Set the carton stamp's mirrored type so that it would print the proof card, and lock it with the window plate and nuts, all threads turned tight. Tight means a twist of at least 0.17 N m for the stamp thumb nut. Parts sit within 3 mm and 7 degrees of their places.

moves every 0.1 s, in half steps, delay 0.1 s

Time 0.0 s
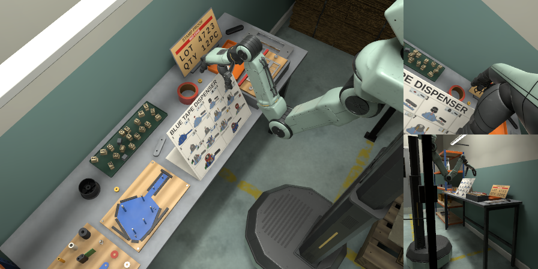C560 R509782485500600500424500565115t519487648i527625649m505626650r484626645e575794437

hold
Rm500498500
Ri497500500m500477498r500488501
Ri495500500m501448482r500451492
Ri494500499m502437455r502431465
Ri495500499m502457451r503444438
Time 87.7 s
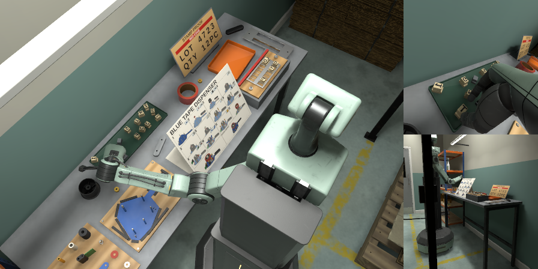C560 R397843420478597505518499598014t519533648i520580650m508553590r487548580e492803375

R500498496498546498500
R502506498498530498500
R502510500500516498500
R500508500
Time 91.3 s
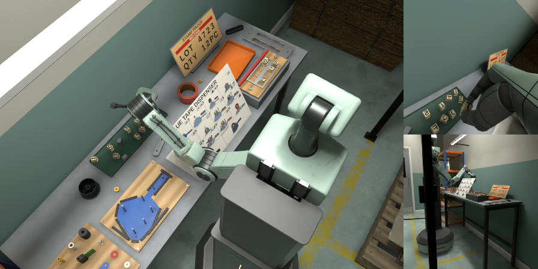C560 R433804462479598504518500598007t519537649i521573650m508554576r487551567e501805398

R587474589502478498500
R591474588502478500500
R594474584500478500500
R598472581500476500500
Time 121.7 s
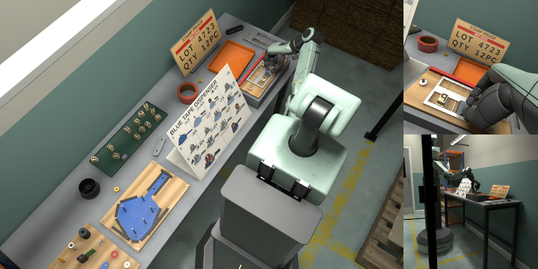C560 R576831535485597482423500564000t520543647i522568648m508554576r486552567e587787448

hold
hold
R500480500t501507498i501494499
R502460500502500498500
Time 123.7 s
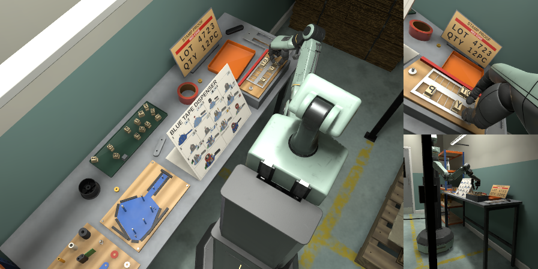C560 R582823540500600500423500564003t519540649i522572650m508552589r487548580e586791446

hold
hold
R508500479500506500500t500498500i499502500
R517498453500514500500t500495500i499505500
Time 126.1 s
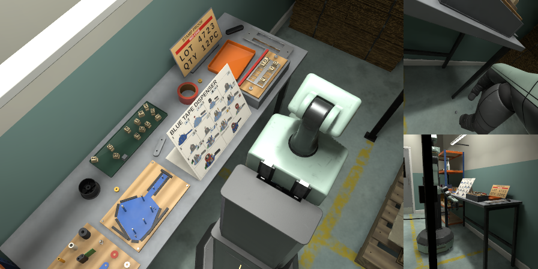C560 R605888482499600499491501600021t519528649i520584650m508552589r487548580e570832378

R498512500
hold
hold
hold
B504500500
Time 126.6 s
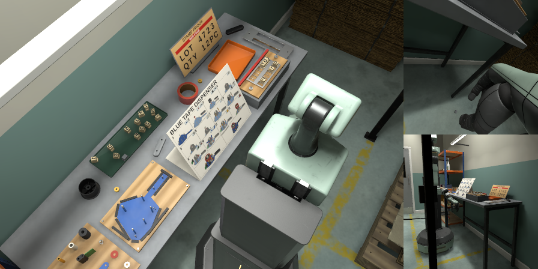C560 R604891482500600500492500600021t519528649i520584650m508552589r487548580e569832377

B512500500
B521500500
B529500501
B537500501
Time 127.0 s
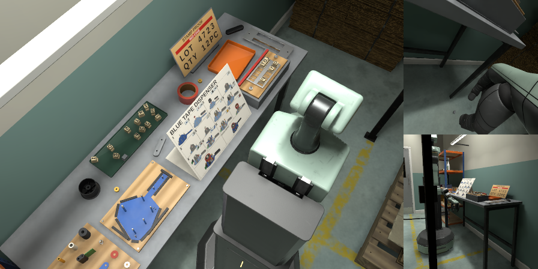C560 R607890486501600500492500600021t519528649i520584650m508552589r487548580e572832381

B543500501
B549500500
B553500500
B557500500
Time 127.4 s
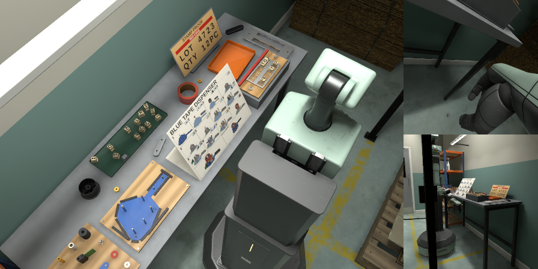C560 R617891501501600500492500600021t519528649i520584650m508552589r487548580e582832397

B560500500
B561500500
B560500500
B559500500
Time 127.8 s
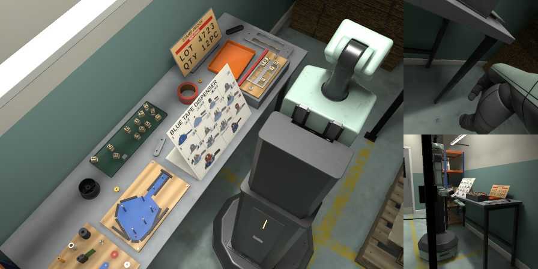C560 R632891523500600500492500600021t519528649i520584650m508552589r487548580e597832419

B557500500
B552500499
B547500499
B542500500
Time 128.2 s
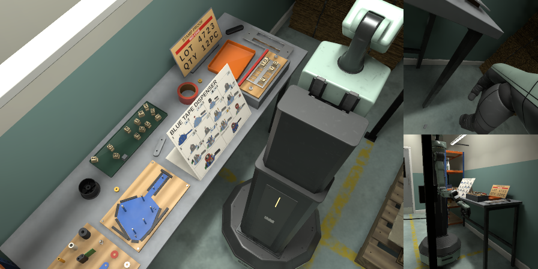C560 R646891544500600500492500600021t519528649i520584650m508552589r487548580e611832440

B535500500
B527500500
B519500500
B510500500
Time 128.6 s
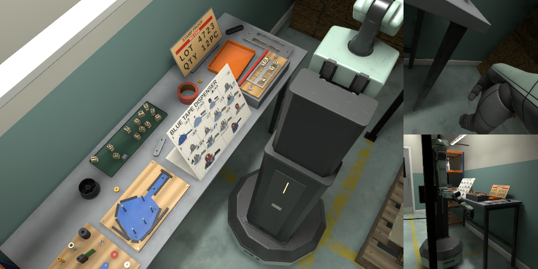C560 R654891557500600500492500600021t519528649i520584650m508552589r487548580e620832453

hold
hold
hold
hold
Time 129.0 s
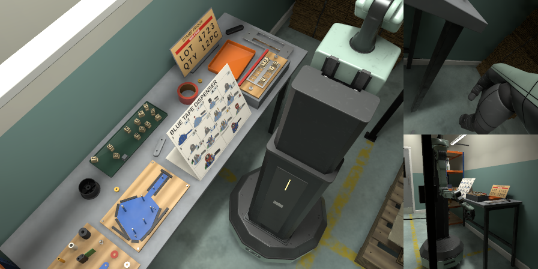C560 R656891559500600500492500600021t519528649i520584650m508552589r487548580e621832455

hold
R500502500
R500504500
R500510500e500512500
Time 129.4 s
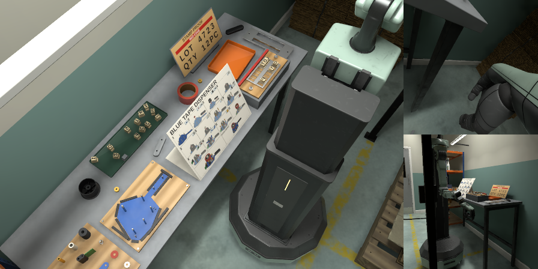C560 R656891560500600500492500600021t519528649i520584650m508552589r487548580e621832455

R500518500e500522500
R500526500e500528500
R500530500e500532500
R500536500e500538500
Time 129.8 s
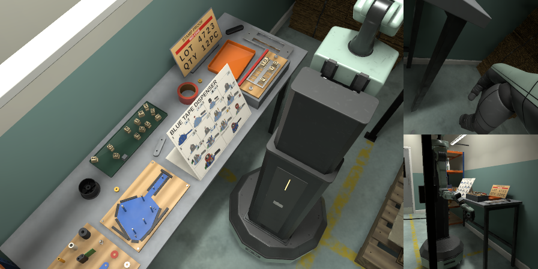C560 R656895560500600500492500600021t519528649i520584650m508552589r487548580e621836455

R500542500e500540500
R500548500e500540500
R500550500e500540500
R500546500e500540500
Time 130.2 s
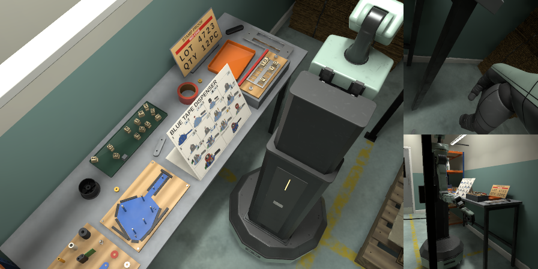C560 R656904560500600500492500600021t519528649i520584650m508552589r487548580e621844455

R500540500e500540500
R500538500e500540500
R500538498e500540500
R500540498e500540500
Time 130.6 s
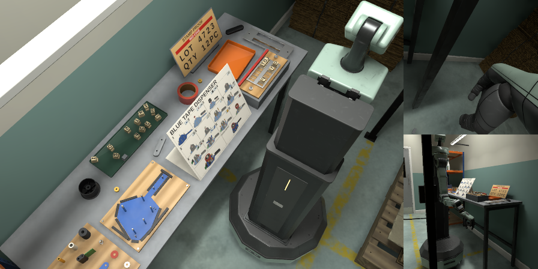C560 R656913560500600500492500600021t519528649i520584650m508552589r487548580e621853455

R500542500e500540500
R500538500e500540500
R500536500e500540500
R500540500e500540500
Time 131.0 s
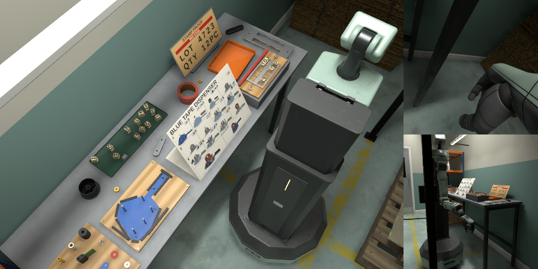C560 R656923559500600500492500600021t519528649i520584650m508552589r487548580e621862455

R500540500e500540500
R500538500e500540500
R500540500e500540500
R500542500e500540500
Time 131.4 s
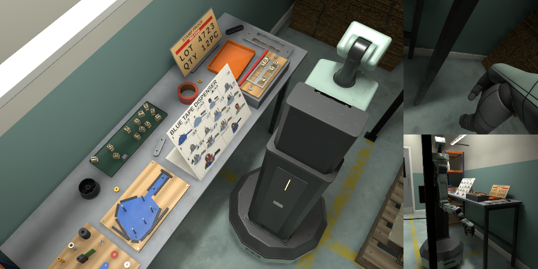C560 R656932559500600500492500600021t519528649i520584650m508552589r487548580e621871455

R500540500e500540500
R500538500e500540500
R500538500e500540500
R500540500e500540500
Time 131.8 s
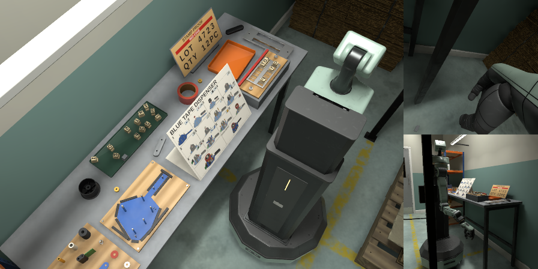C560 R656941559500600500492500600021t519528649i520584650m508552589r487548580e621880455

R500540500e500540500
R500540500e500540500
R500538500e500540500
R500540500e500540500
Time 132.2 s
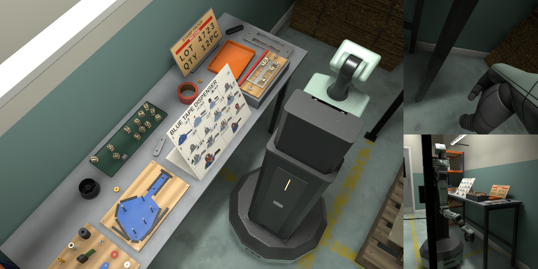C560 R656950559500600500492500600021t519528649i520584650m508552589r487548580e621889455

R500540500e500540500
R500540500e500540500
R500538500e500540500
R500538500e500540500
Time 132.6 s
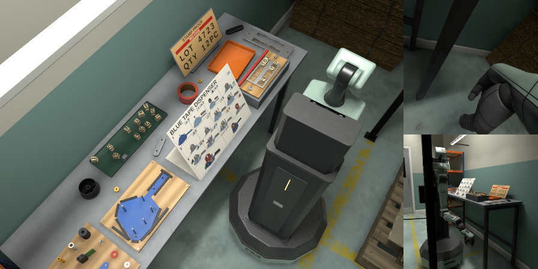C560 R656959559500600500492500600021t519528649i520584650m508552589r487548580e621898455

R500540500e500540500
R498540500e500540500
R500540500e500540500
R500540500e500540500
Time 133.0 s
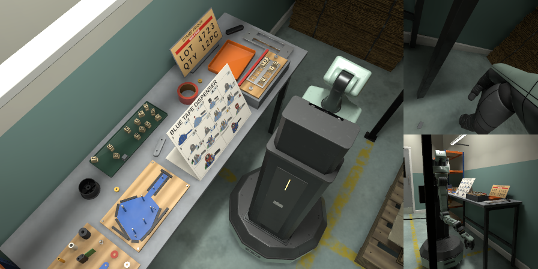C560 R656967559500600500492500600021t519528649i520584650m508552589r487548580e621907455

R500538500e500540500
R500540500e500540500
R500542500e500540500
R500540500e500540500
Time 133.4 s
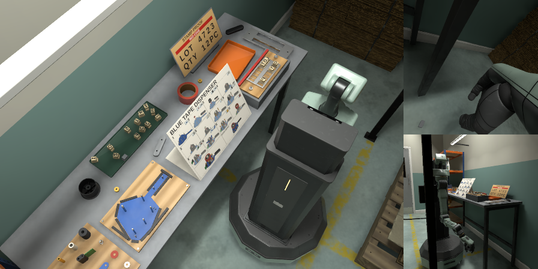C560 R656976559500600500492500600021t519528649i520584650m508552589r487548580e621916455

R500538500e500540500
R500536500e500540500
R500532500e500540500
R500524500e500536500
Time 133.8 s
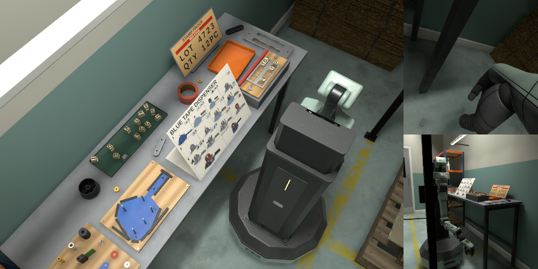C560 R656984560500600500492500600021t519528649i520584650m508552589r487548580e621925455

R500518498e500524500
R500512500e500512500
hold
hold
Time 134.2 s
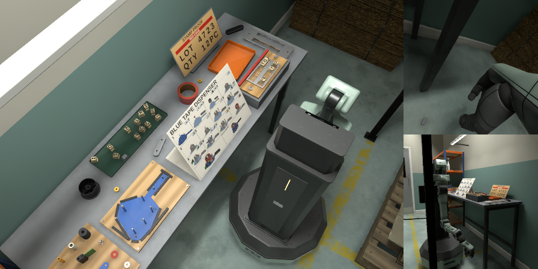C560 R656989559500600500492500600021t519528649i520584650m508552589r487548580e621930455

hold
hold
R500504500
R500510500e500510500
R500520500e500522500
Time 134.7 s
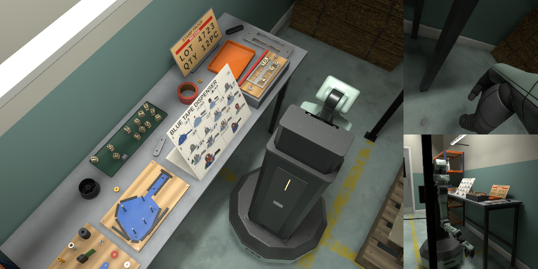C560 R656990559500600500492500600021t519528649i520584650m508552589r487548580e621930455

R500530500e500532500
R500538500e500538500
R500546500e500542500
R500552500e500542500
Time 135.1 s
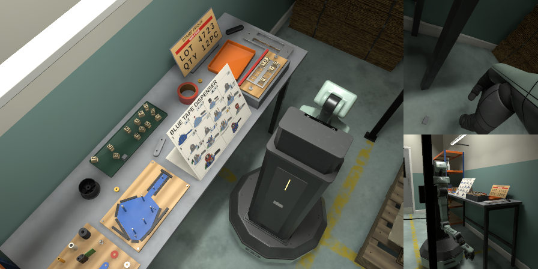C560 R656996559500600500492500600021t519528649i520584650m508552589r487548580e621937455

R500550500e500542500
R500542500e500542500
R500540500e500542500
R500542498e500542500
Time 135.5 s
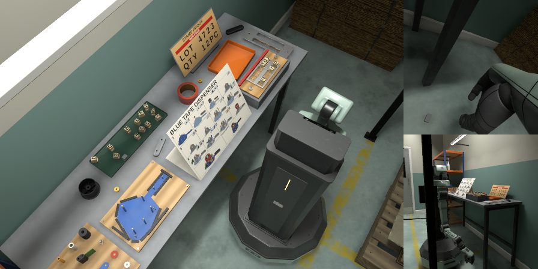C560 R656999560500600500492500600021t519528649i520584650m508552589r487548580e621946455

R500542498e500542500
R500542500e500542500
R500544500e500542500
R500540500e500542500
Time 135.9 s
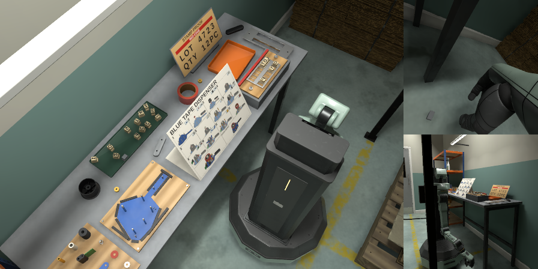C560 R656999559500600500492500600021t519528649i520584650m508552589r487548580e621956455

R500542500e500542500
R500542500e500542500
R500540500e500542500
R500540500e500542500
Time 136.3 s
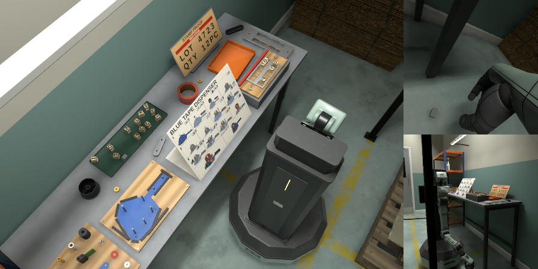C560 R656999559500600500492500600021t519528649i520584650m508552589r487548580e621965455

R500542500e500542500
R500542500e500542500
R500542500e500542500
R500538500e500542500
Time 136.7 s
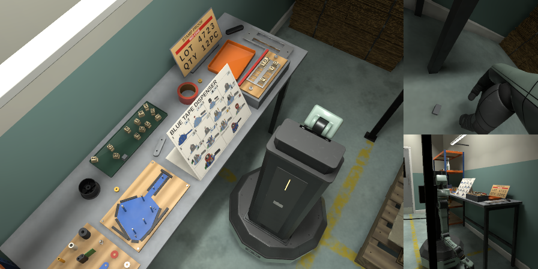C560 R656999559500600500492500600021t519528649i520584650m508552589r487548580e621974455

R500530500e500542500
R500520500e500532500
R500510500
hold
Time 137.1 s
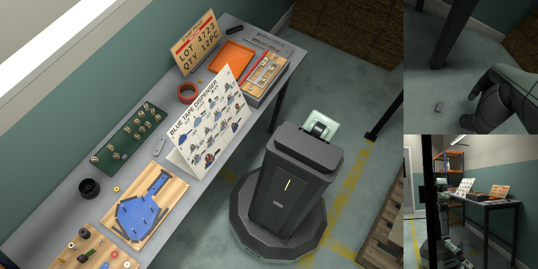C560 R656999559500600500492500600021t519528649i520584650m508552589r487548580e621983455

hold
hold
hold
R498514502499498512500
R498528504498496524500
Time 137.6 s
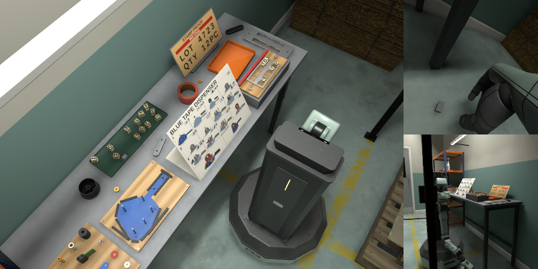C560 R656999559500600500492500600021t519528649i520584650m508552589r487548580e621983455

R497538506495492532500
R497542506494492538500
R497538506494492538500
R497534506494494534500
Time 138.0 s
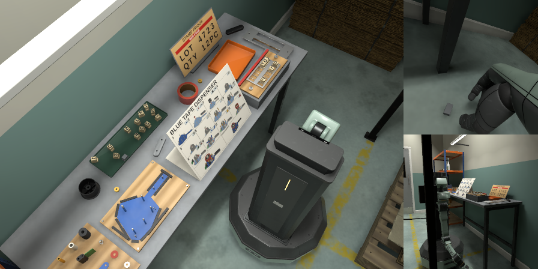C560 R655999560478597496487501599021t519528649i520584650m508552589r487548580e628981463

R497532508497494530500
R497530506495494526500
R498526504496496522500
R500518502497498514500
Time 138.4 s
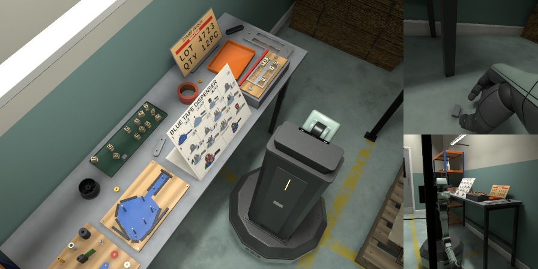C560 R653999561456589490481501598021t519528649i520584650m508552589r487548580e639976475

R500508500499498506500
hold
R500500500
hold
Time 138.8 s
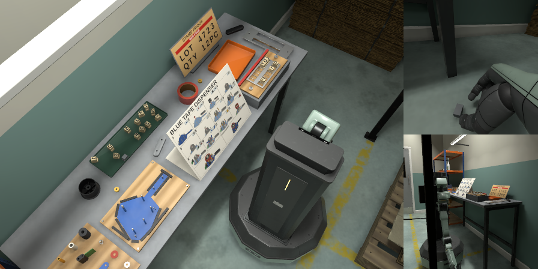C560 R652999562450586489480501598021t519528649i520584650m508552589r487548580e644973480

hold
R486506499
R474512495
R474518495
R482520498
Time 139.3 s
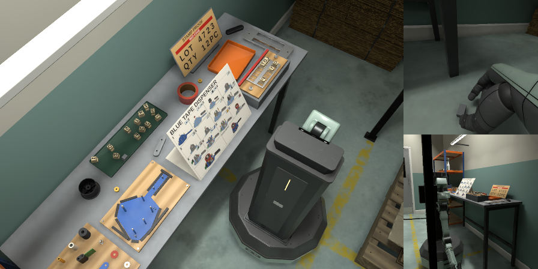C560 R649999561450586488480501598021t519528649i520584650m508552589r487548580e642974479

R488522497498500500500
R496522498
R500516500
R500510502
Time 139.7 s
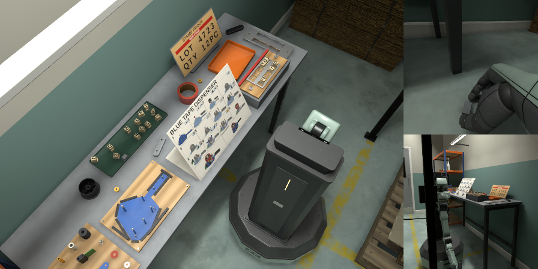C560 R647999561450586488480502598021t519528649i520584650m508552589r487548580e642973480

hold
R500502498
Rt500503500i500497500
Rt500507500i500494500
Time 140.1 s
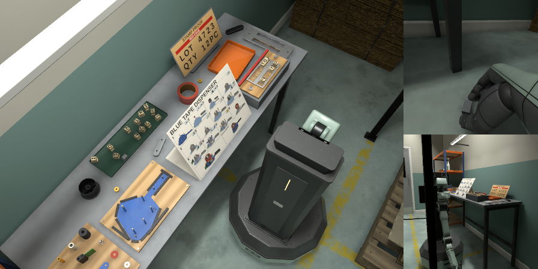C560 R647999561450586488480502598021t519528649i520584650m508552589r487548580e643973481

Ri500494500
Rt500505500i500494500
Rt500502499i500496499
Rt501507498i501492498m500500498r500500497
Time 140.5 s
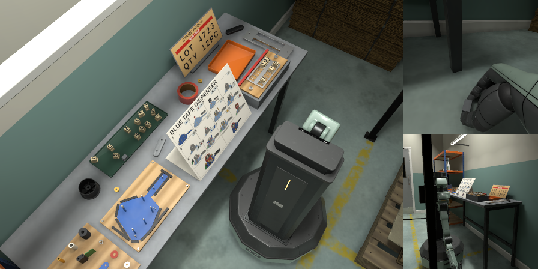C560 R647999561450586488480502598012t519534649i520578651m508552589r487548580e643973481

Rt501512497i502488497m501500496r500500496
Rt501513497i502488497
Rt501514497i502487497m500500496r500500496
Ri502487496m500500496
Rm500500496r500500497
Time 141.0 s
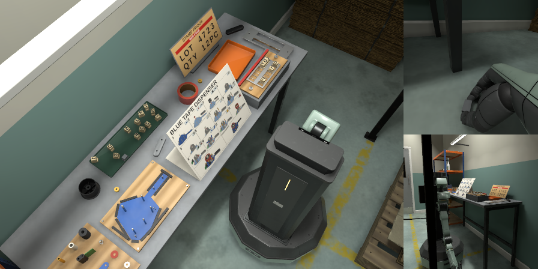C560 R647999561450586488480502598011t519535649i521577650m508552585r487548575e643973481

Rt501512497m500500496r500501497
hold
R500498502t501513497m500500496r500501497
R500484500
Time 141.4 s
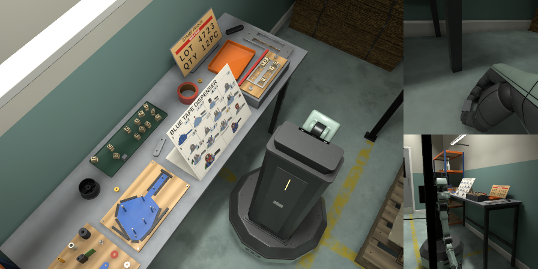C560 R647999561450586488480502598011t519535649i521576650m508553580r487549572e643973481

R500466500m500501497r500501497
R504448496
R511434493
R520430486r500501499
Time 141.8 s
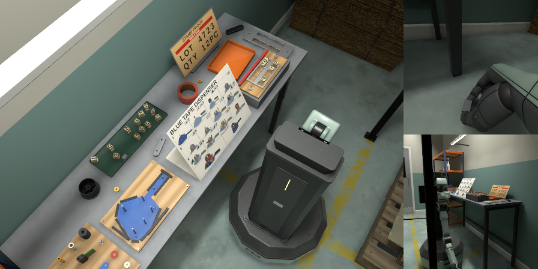C560 R647999560450586488480502598011t519535649i521576650m508553576r487550568e639975476

R526434481
R526446481
R524462484
R513480489
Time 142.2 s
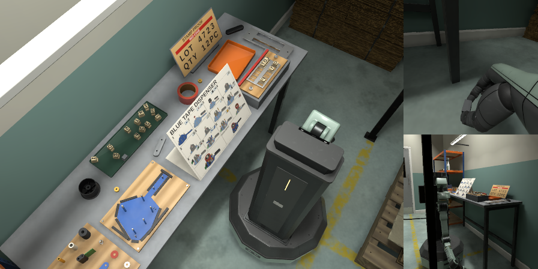C560 R652999557451586488480502598011t519535649i521576650m508554576r487551567e637978471

hold
hold
hold
hold
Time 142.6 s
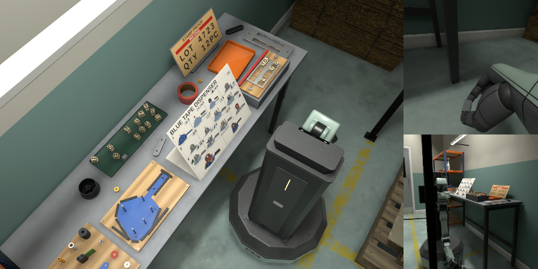C560 R654999555450586488480502598011t519535649i521576650m508554576r487551567e638978470

hold
R500498500t502514496
R500494500
R500488500e500488500
R500480500e500478500
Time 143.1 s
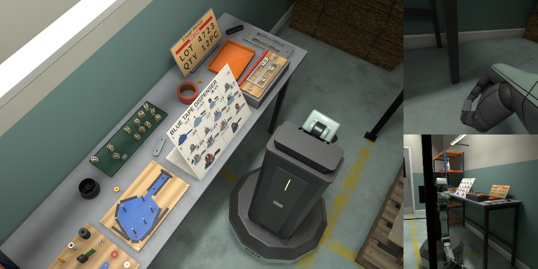C560 R654999555450586488480502598011t520535649i521577650m508554576r487551567e638978470

R502474500e500470500
R500470500e500468500
R500464500e500464500
R500458500e498462498
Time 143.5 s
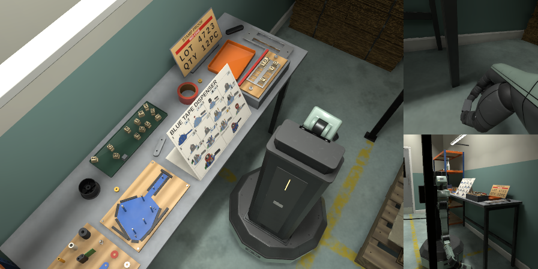C560 R654999555450586488480502598011t520535649i521577650m508554576r487551567e638972470

R500452500e498462498
R500454500e498462498
R500458500e500462500
R500462500e500462500
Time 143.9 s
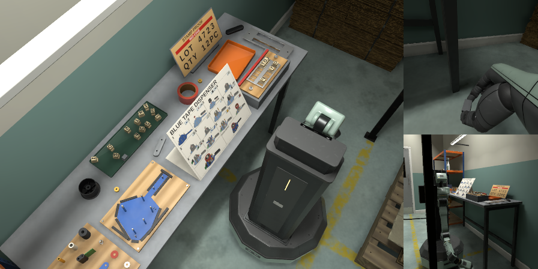C560 R654999556450586488480502598011t520535649i521577650m508554576r487551567e637963470

R500462500e500462500
R500464500e500462500
R500462500e500462500
R500464500e500462500
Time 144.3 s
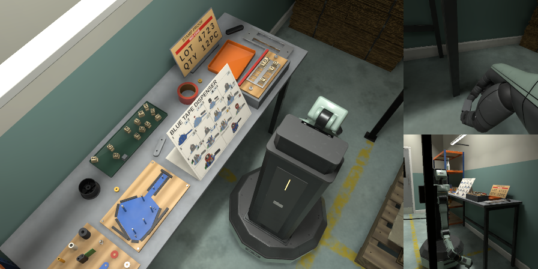C560 R654999556450586488480502598011t520535649i521577650m508554576r487551567e638955470

R500464500e500462500
R500460500e498462500
R500460500e498462498
R500464500e500462500
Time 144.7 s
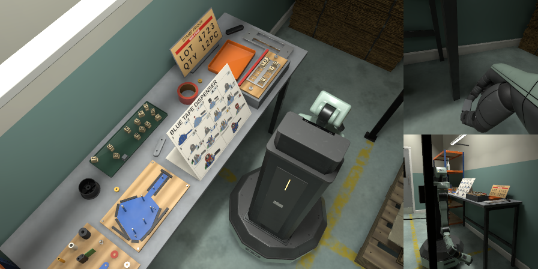C560 R654999556450586488480502598011t520535649i521577650m508554576r487551567e638946470

R500464500e500462500
R500462500e500462500
R500462500e498462498
R500462500e498462498
